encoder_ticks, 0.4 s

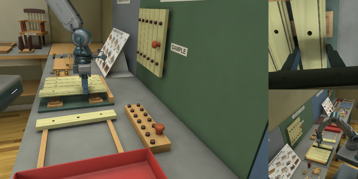R joints -48 34 -32 121 33 34 -21, 460 152 875, 0 0 -100, 22 -98 0, 55. Torso joints 526. Base. Camera 581 -661 1212, 11 92 -38, 99 -10 5
1507,2438,1680,3422,2422,2432,1808,55,526,0,0,2048

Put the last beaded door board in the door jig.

1529,2466,1707,3419,2447,2405,1794,38,526,0,0,2048
